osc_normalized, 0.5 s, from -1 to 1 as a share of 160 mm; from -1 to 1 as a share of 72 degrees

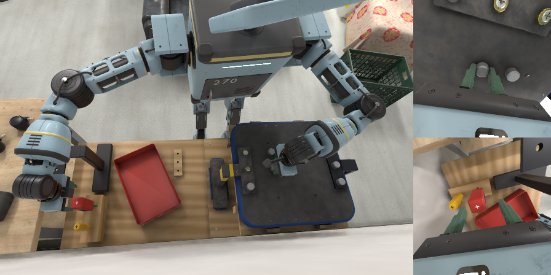R 423 -667 979, 0 0 -100, -99 12 0, 72. L 434 108 989, 0 0 -100, -99 11 0, 28. Base. Camera 617 -271 1836, -38 14 -91, 17 98 7

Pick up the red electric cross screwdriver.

[0.048, 0.016, -0.075, 0.000, 0.000, 0.000, -0.31, 0.000, 0.001, 0.025, 0.000, 0.000, 0.000, 0.20, 0.000, 0.000, 0.000]
